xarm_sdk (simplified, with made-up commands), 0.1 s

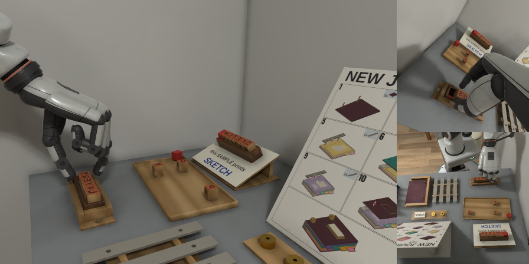R 501 103 56, 2 -1 -100, 93 -38 2, 16, tips 22 39 176, 23 91 178, 9 62 92, -14 60 81, -31 58 73. Base. Camera 223 -442 295, 72 64 -27, 66 -75 2
arm.set_servo_cartesian([501.1, 103.1, 55.8, 178.6, 0.3, 67.9])
arm.set_gripper_position(102)
arm.move_thumb(22.2, 39.0, 176.4)
arm.move_index(22.7, 90.9, 177.9)
arm.move_middle(9.5, 62.4, 91.6)
arm.move_ring(-13.8, 59.9, 81.1)
arm.move_little(-30.8, 58.1, 73.4)
base.move(0.0, 0.0, 0.0)

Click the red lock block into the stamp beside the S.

arm.set_servo_cartesian([502.4, 102.5, 75.5, 178.7, 0.3, 67.8])
arm.set_gripper_position(207)
arm.move_thumb(21.7, 28.3, 176.4)
arm.move_index(22.0, 104.2, 177.9)
arm.move_middle(9.0, 62.0, 101.0)
arm.move_ring(-13.9, 57.0, 88.1)
arm.move_little(-30.4, 56.3, 80.4)
base.move(0.1, 0.0, 0.0)
